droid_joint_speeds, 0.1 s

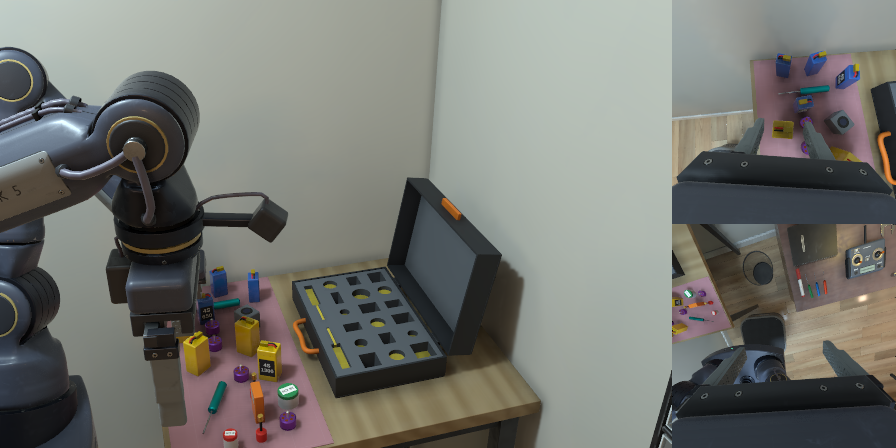R joints -81 16 -85 66 -5 111 -5, 366 -254 1255, 0 0 -100, 0 -100 0, 110. L joints -8 6 -21 135 -67 51 127, 290 388 910, 0 50 -87, 100 -1 0, 56. Torso joints 479. Base. Camera 444 -771 1669, 10 87 -47, 99 -12 0

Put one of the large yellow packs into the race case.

[-0.01, 0.00, 0.00, 0.00, 0.00, 0.00, 0.00, 0.00, 0.00, -0.01, 0.00, 0.00, 0.00, 0.00, 0.00, 0.49, 0.000, 0.000, 0.000, 0.00]
